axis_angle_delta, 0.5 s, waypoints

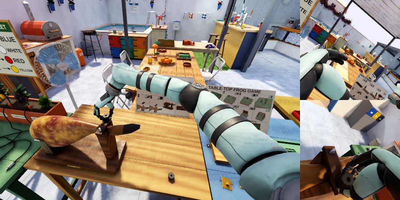R 549 -1 282, 0 0 -100, -9 100 0, 21, tips 12 21 104, 21 54 105, 3 56 105. L 570 307 457, -7 -100 -6, -100 7 -6, 81, tips 12 18 99, 18 -97 100, 4 -98 101. Base. Head -21 34. Camera 101 -30 677, 75 -30 -59, -36 -93 2

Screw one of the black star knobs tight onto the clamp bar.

right position: 0.0 0.2 0.1; rotation: 0.00 0.00 -1.00 20.9; gripper: 0.6; thumb: 0.5 3.0 -1.2; index: -0.4 -1.7 -0.6; middle: 0.1 -1.1 -0.5
left position: -0.1 0.0 0.0; rotation: -0.34 -0.94 -0.03 0.1; thumb: 0.0 0.0 0.0; index: 0.0 -0.1 0.0; middle: 0.0 0.0 0.0
base: 0.0 0.0 0.0
head: -0.1 0.1
